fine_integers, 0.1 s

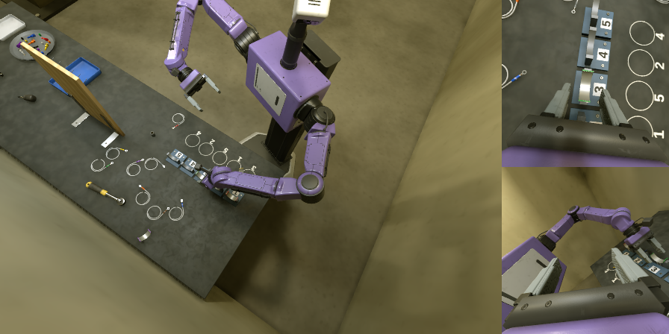R 374 -89 310, -13 99 -11, 90 7 -42, 94. L 536 101 55, 18 -49 -85, -94 -33 -1, 54. Base. Camera 649 476 1132, -28 -26 -93, -81 58 8
37422,-8869,31005,-13975,-10259,-7506,9400,53615,10064,5523,22543,-15991,6456,5446,0,0,0

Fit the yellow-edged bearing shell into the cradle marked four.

37401,-8871,31013,-13975,-10262,-7508,9400,52759,10486,8408,22950,-15538,6566,5445,0,-1,-5
